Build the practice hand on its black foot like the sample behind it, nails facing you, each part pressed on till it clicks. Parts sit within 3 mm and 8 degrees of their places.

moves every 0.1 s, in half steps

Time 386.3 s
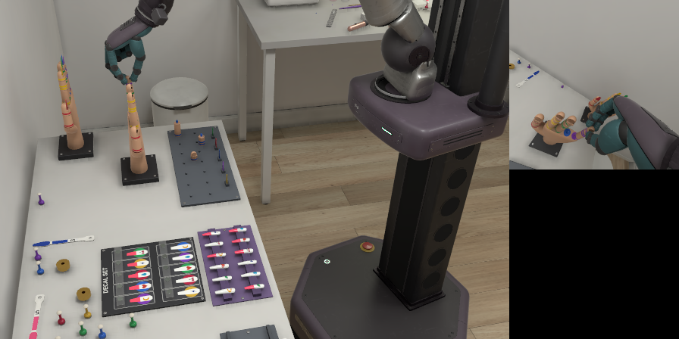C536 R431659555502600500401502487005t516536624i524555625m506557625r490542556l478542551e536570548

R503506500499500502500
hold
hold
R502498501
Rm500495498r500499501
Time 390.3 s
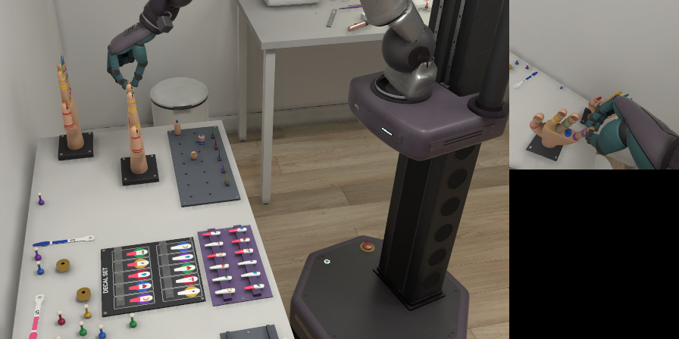C536 R431662555497600499401496487005t516536624i524555625m507557625r490540558l478542551e537570549

hold
R503508500t500506499i499496499m499496499r500501507l501497508
R503514500t501514495i498492497m499493496r500501505l501497506
R504520501t502522492i497489496m499489495r500502501l500499502
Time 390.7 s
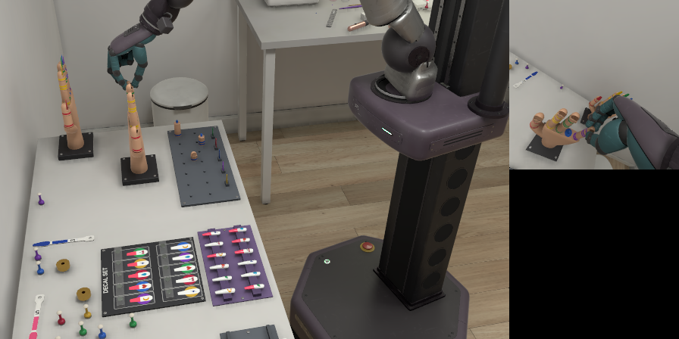C536 R431662555496600499401496487005t515536624i524555625m506556625r490541563l479539557e536570549

R506524502r500500497l500500498
R507526500r500500497l501501498
Rr500500497l501501498
R506522499l500501498
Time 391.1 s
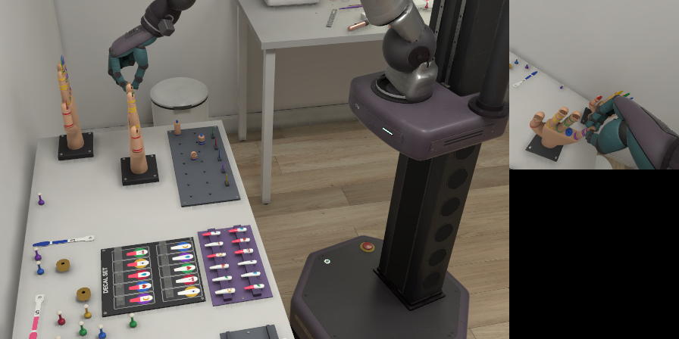C536 R431663555495600499401495488004t515536624i524555625m506556625r490541559l479541553e536570550

hold
R504522501r499501498l500501498
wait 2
R503512500r500501499l500500499
R503504500
R501500498
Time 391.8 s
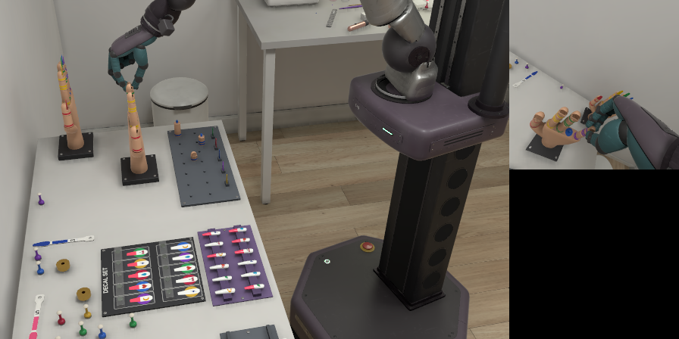C536 R431663555496600499401496487004t515536624i524555625m506556625r490543556l478542551e536570550

R500498500
hold
hold
hold
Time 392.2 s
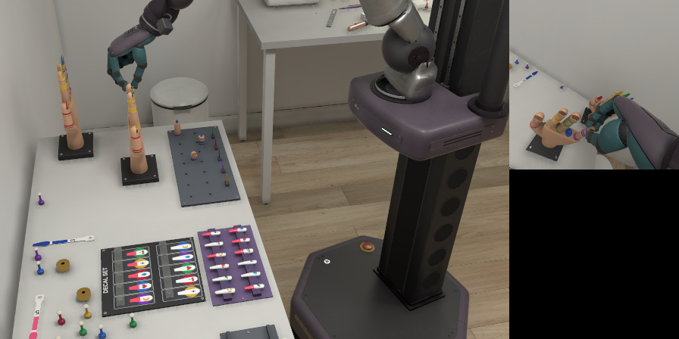C536 R431663555497600499401497487004t516537624i524555626m506556625r490543556l478542551e536570550

Rt501515494i498491496m500492496
R503498500t500505499i499497499m500497499
Rt500499500i500501500m500501500
Rt500497500i500503500m500503500
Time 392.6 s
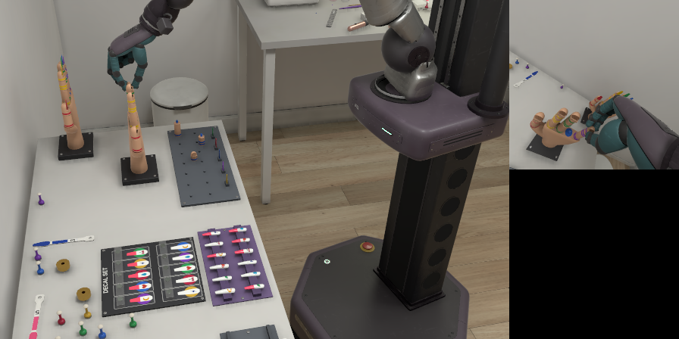C536 R431663555497600499401497487007t515535624i524556626m506557625r490543556l478542551e536570550

Rt500497500i500504500m500504500
hold
Rt500499500
Ri500502500m500501500r500498503l500499501
Rr500498507l501498505
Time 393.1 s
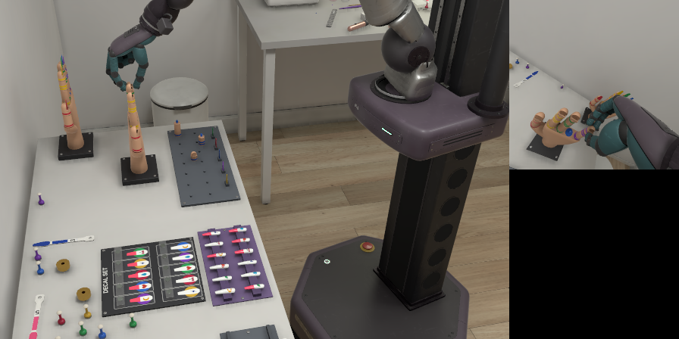C536 R431663555497600499401497487013t515532624i524560626m506561625r490542557l478541551e536570550

Rl500499504
R502496501r500500503l501499506
R502494501502500497500r500500502
R502492501r500500502l501499504
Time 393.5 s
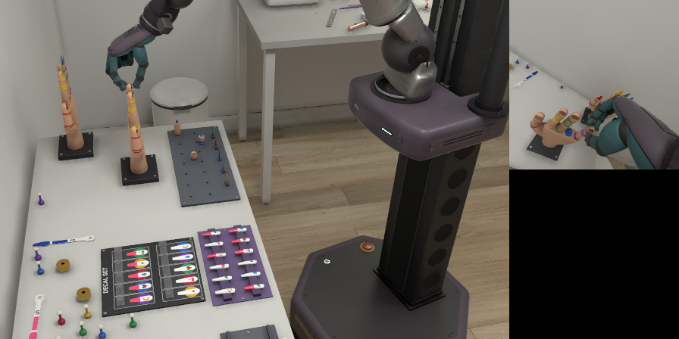C536 R431662555497600499401497487014t515532624i524561626m506561625r490541563l479539557e536570549

R503494500501500496500l500500502
Rr500500502
hold
hold
Rt500504500i500494500m500495500
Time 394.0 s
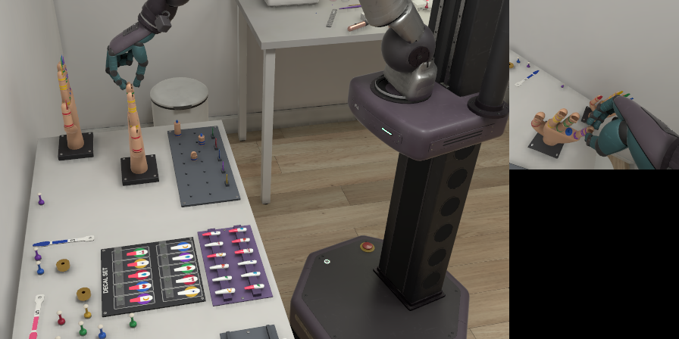C536 R431662555499600500401499487014t515532624i524561626m506561625r490541565l479539559e536570548

hold
Ri500494500m500495500
Rt500499500i500495500m500494500
Rt500503499i499497499m500498499
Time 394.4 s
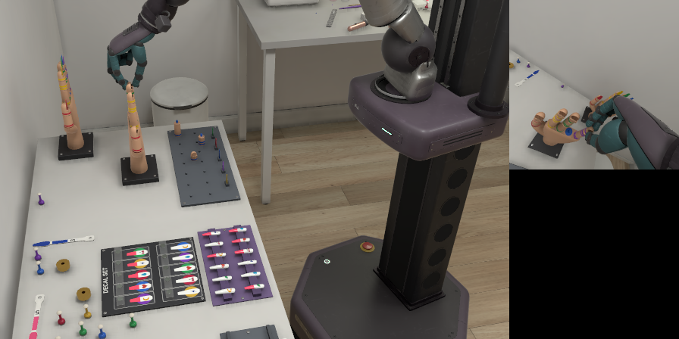C536 R431662555499600500401499487007t515534625i524556626m506556626r490541566l479539559e536570548

Rt500509497i499496498m500498498r500500498l500500498
Rt501514496i499496498m500498498r500500497l501500497
Ri499496498m499496498
Ri498495498m499495498r500500497l501501497
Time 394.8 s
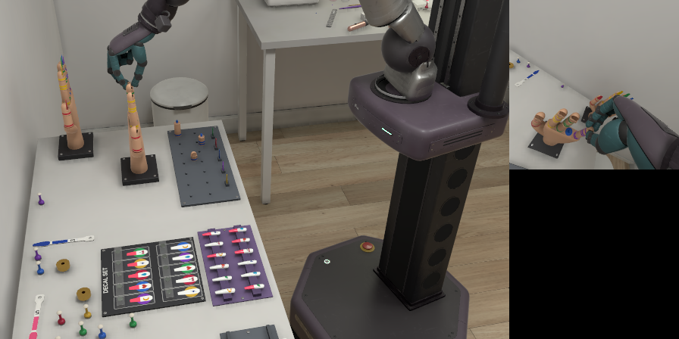C536 R431662555499600500401499487004t515536624i524555626m506556625r490540563l479539557e536570548

Rt501510497i498494498m499494497r500500497
Rl500500498
Rr500500497l500500498
hold
Rr500501497l500501498
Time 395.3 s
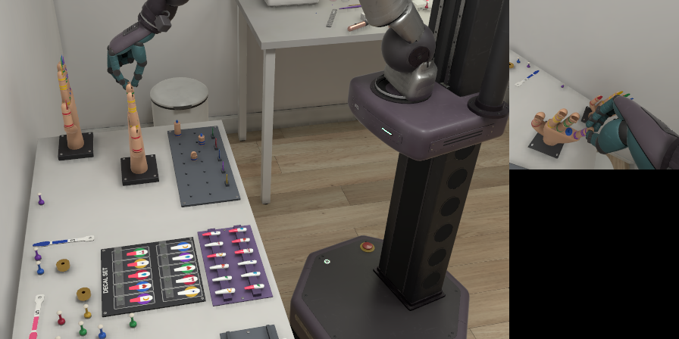C536 R431662555499600500401499487004t515537624i524555626m506556625r490540559l479540553e536570548

hold
R502504501t502516494i498491496m500492496
R500510500t503520492i498489495m500490495r499501499l500501499
R502518501t503521492
R504526501i497489496m500489495r500501499l500501499
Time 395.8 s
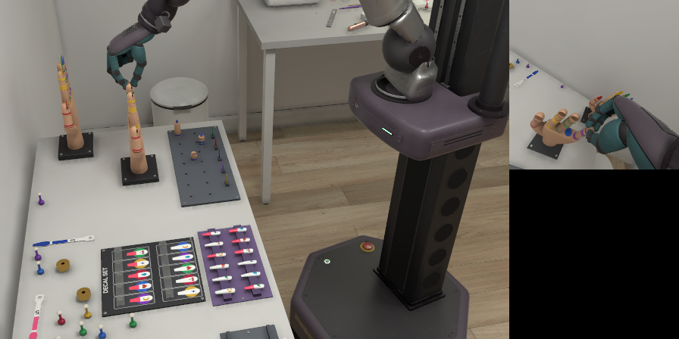C536 R431662555498600500401498487003t515537624i525554625m506556625r490542557l478542552e536570548

R507530500r500501499
R507530500
R507530500
R506526499
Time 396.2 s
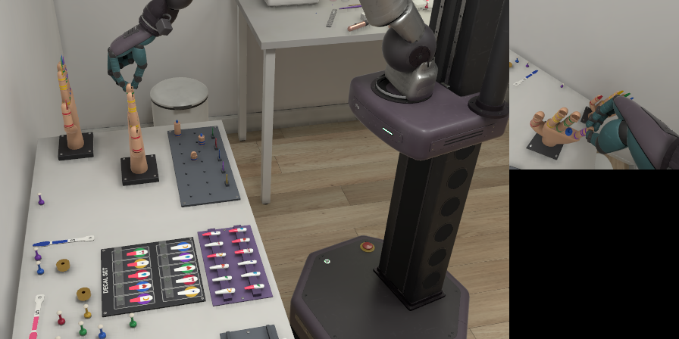C536 R431663556497600500401497488004t515537624i524555626m507556625r490543556l478542551e535570549

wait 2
R504516498
R503508500
R501502498
R501500498
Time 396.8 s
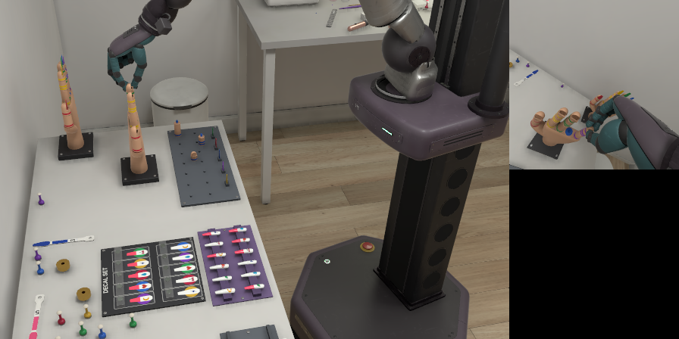C536 R431663555499600500401499487003t515537624i524555626m507556626r490543556l478542551e536571549

hold
hold
hold
hold
R501502498t501509497i499494498m499494497
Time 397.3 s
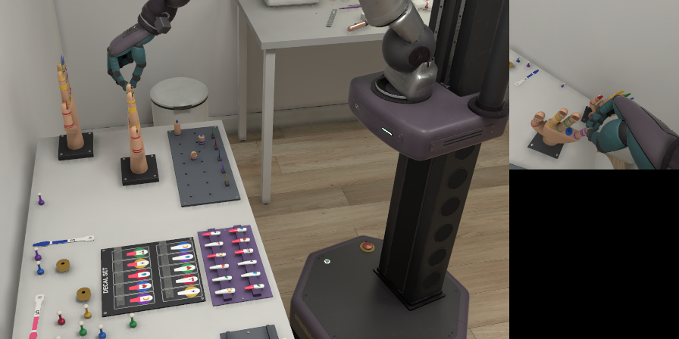C536 R431663555499600500401499487000t515540623i524555626m507556626r490543556l478542551e536571548

Rt500499500i500499500m500499500
Rt500498500i500502500m500502500
R502502501t500496500i500504500m500505500
Rt500493500i500508499m500508499r500499502l500499501
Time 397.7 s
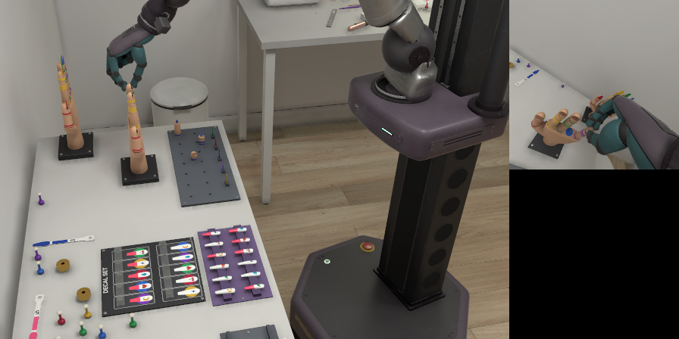C536 R431663555499600500401499487007t515537623i524558626m507560626r490543556l478542551e536571548

Rt500491501r500497503l501498505
R502500501t501491502i500504500m500503500r500498506l500499503
Rt500498501m500499500r500499504l501498505
Rr500500503l501499504
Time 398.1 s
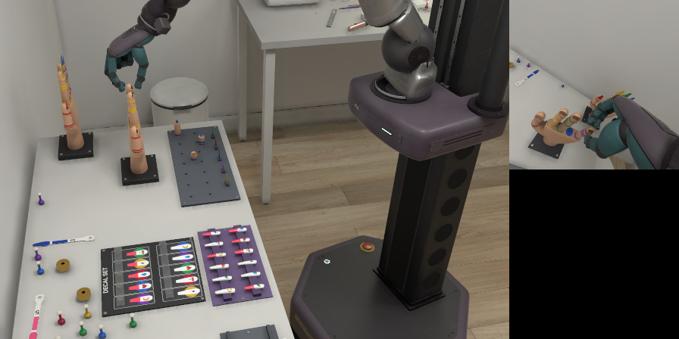C536 R431663555499600500401499487019t515529624i524563626m507563626r490540562l478540556e536571548

Ri500499500r500500502
R502496501r500500502l500500502
R502492501r500500502l500500502
R502484501r500500502
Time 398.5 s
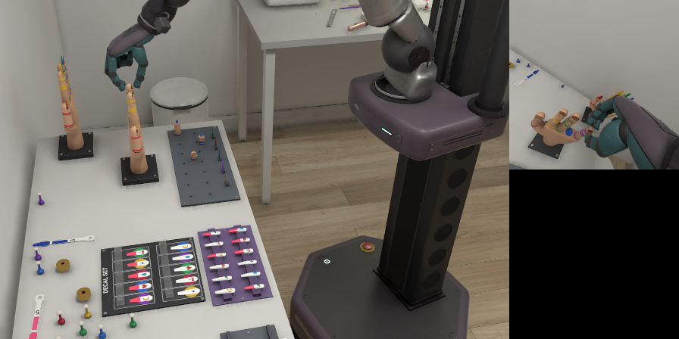C536 R431662555499600500401499487017t515531624i524562626m507563625r490540564l479539559e536570548

R502478501r500500502
R503466500
R503454500
R512452501500510500500
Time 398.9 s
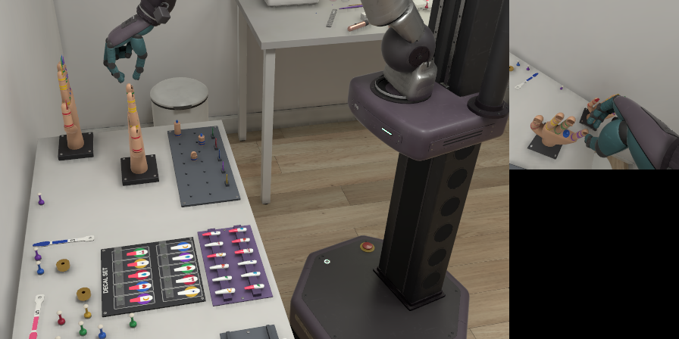C536 R431656555499600500401499488017t515531624i524562626m507563625r490540566l479539560e538569548

R525460503500526500500
R539488504500544500500
R549526504500556500500
R556556504500564500500
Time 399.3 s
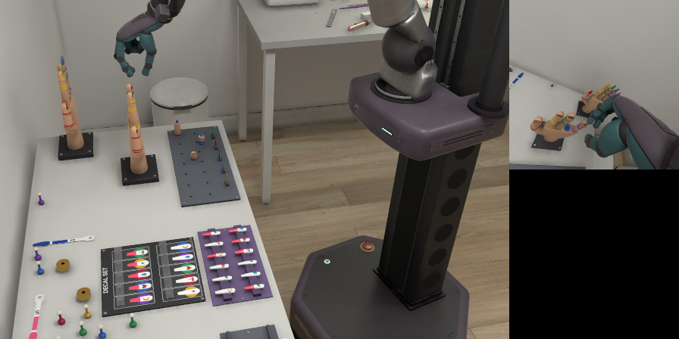C536 R438656556499600499401499514017t515531624i524562626m507563625r490540566l479539560e544567540

R558572506501566498500e516540380
R558576506501568498500
R558574506500568500500
R558574506502568501500
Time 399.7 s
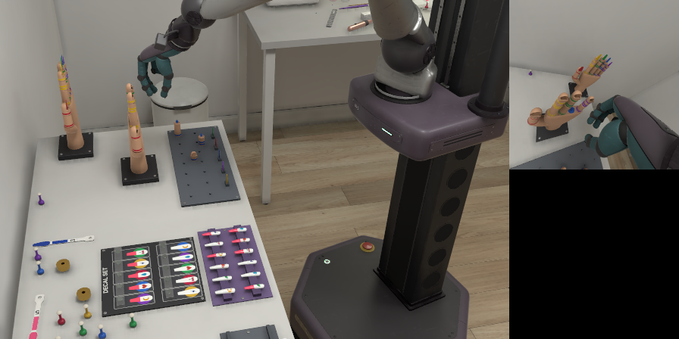C536 R448669556500600499414500552017t515531624i524562626m507563625r490540566l479539560e546575520

R558574508502568501500
R558576508501568498500
R558576508500568500500
R554580508500564500500
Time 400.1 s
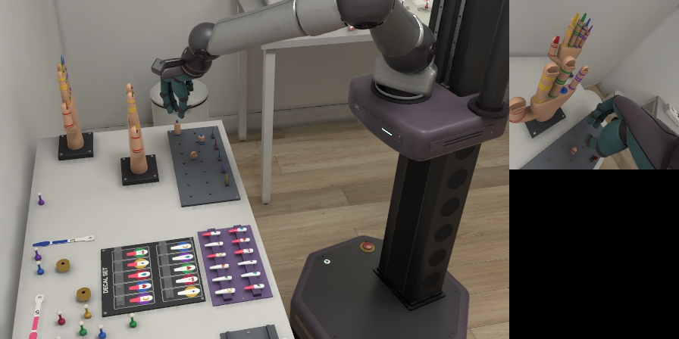C536 R458683557500600500442500581017t515531624i524562626m507563625r490540566l479539560e547592500

R551586508500560500500
R542590506501548498500
R528588506501534498500
R518578503500518500500
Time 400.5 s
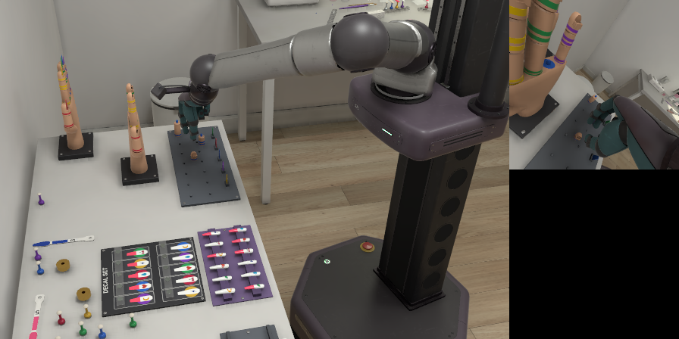C536 R464698558500600501466499594017t515531624i524562626m507563625r490540566l479539560e545608491

R508562503
R503540502e489530494
R502520501
hold
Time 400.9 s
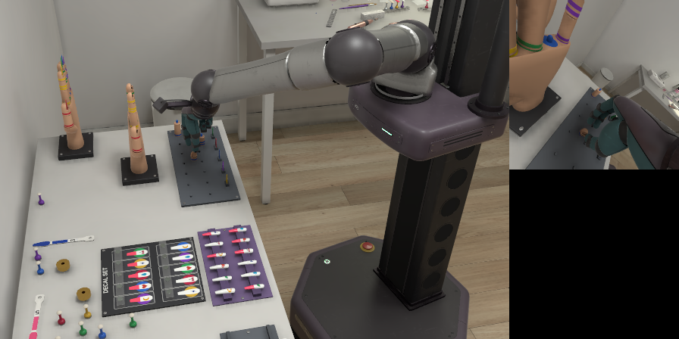C536 R465705558500600501468499595017t515531624i524562626m507563625r490540566l479539560e543614490

hold
R500500503
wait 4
R500498503
R500498503500502500500
hold
R500500503
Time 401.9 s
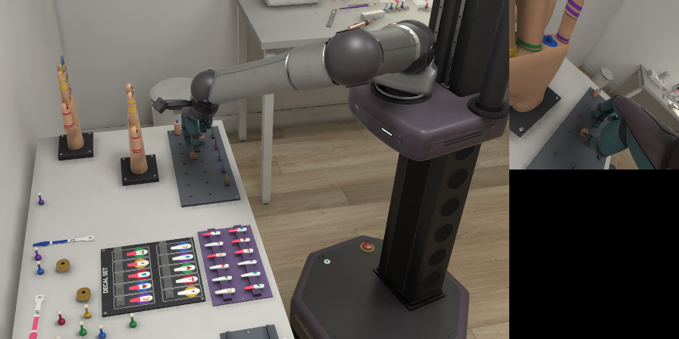C536 R465705558500600501468499595017t515531624i524562626m507563625r490540566l479539560e543614490

hold
hold
Rt500498500i500503500m499503500
hold
hold
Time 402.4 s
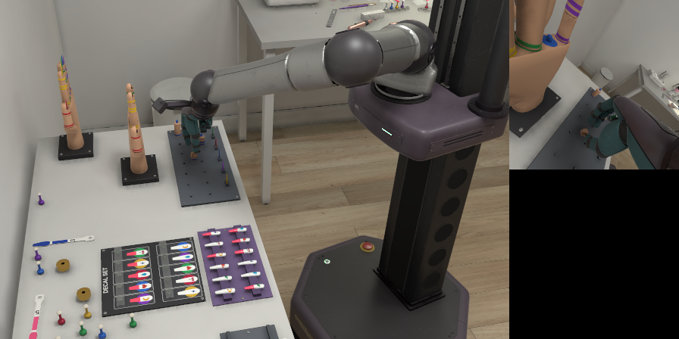C536 R465705558500600501469499595021t515529624i524565626m506565625r490540566l479539560e543614490

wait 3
R500504503498500499500
R499510502
R499518502
R502522501
